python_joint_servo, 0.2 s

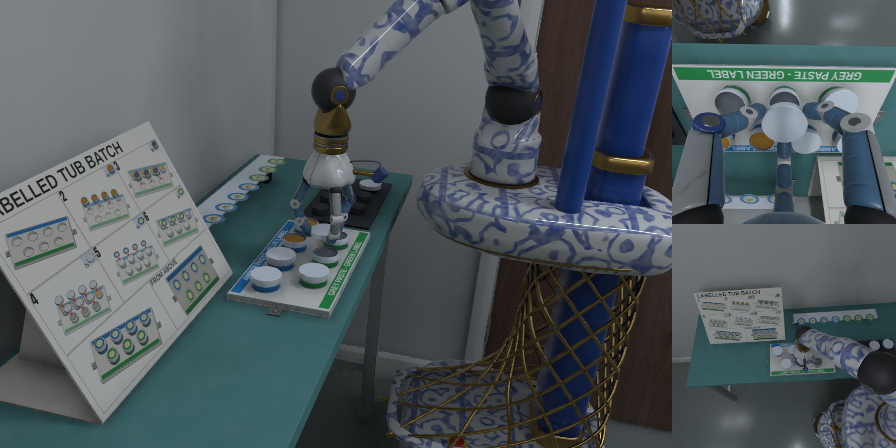R joints -67 35 -28 105 22 45 -29, 380 325 82, 0 0 -100, 55 84 0, 49, tips 0 -31 146, 28 16 147, -29 17 146. Torso joints 500. Base. Camera 192 1422 578, 14 -91 -40, -98 -18 6
arm.servo_j([-1.168, 0.611, -0.485, 1.835, 0.389, 0.791, -0.512])
arm.gripper.move(0.049)
arm.move_thumb(0.000, -0.031, 0.146)
arm.move_index(0.028, 0.016, 0.147)
arm.move_middle(-0.029, 0.017, 0.146)
torso.move(0.500)
base.move(0.000, 0.000, 0.000)

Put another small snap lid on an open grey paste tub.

arm.servo_j([-1.157, 0.638, -0.463, 1.851, 0.407, 0.747, -0.521])
arm.gripper.move(0.033)
arm.move_thumb(0.000, -0.028, 0.145)
arm.move_index(0.024, 0.014, 0.145)
arm.move_middle(-0.024, 0.015, 0.145)
